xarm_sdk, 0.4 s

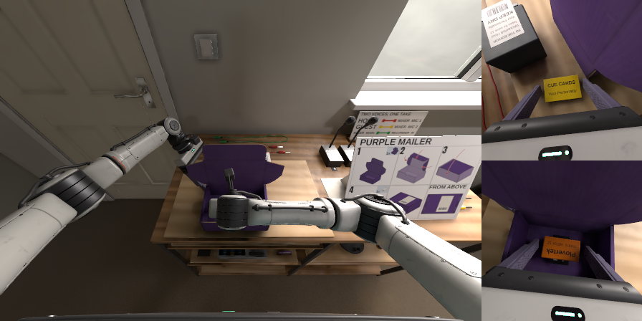R 423 17 46, 50 0 -87, 0 -100 0, 117. L 557 121 27, -16 -47 -87, -95 31 0, 107. Base. Head 0 47. Camera 150 0 571, 68 0 -73, 0 -100 0
right.set_servo_cartesian([422.5, 17.3, 45.6, -180.0, -30.0, 0.1])
right.set_gripper_position(778)
left.set_servo_cartesian([557.2, 121.4, 27.3, 179.9, -29.8, -108.0])
left.set_gripper_position(711)
base.move(0.0, 0.0, 0.0)
head.move(0.1, 47.0)

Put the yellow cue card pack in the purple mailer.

right.set_servo_cartesian([422.4, 17.3, 46.0, -179.9, -30.0, 0.1])
left.set_servo_cartesian([557.2, 121.6, 27.3, 179.9, -29.8, -108.0])
left.set_gripper_position(526)
base.move(0.1, 0.0, 0.0)
head.move(0.0, 46.9)
